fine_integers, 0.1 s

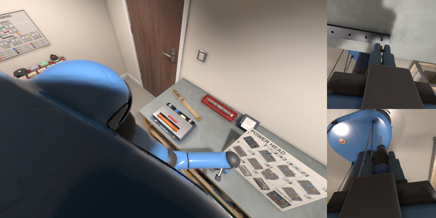R 139 -219 797, 0 0 -100, -9 -100 0, 30. L 397 -106 891, 0 0 -100, -1 -100 0, 8. Base. Head 44 56. Camera 81 49 1728, 40 39 -83, 70 -72 0
13943,-21941,79700,-31375,1360,-40,2977,39665,-10640,89056,31384,-157,-10,786,0,0,0,7690,9750

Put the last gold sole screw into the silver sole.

13960,-21936,79725,-31376,1359,-38,9,39796,-10553,89973,31379,-157,6,0,1,0,-1,7688,9743
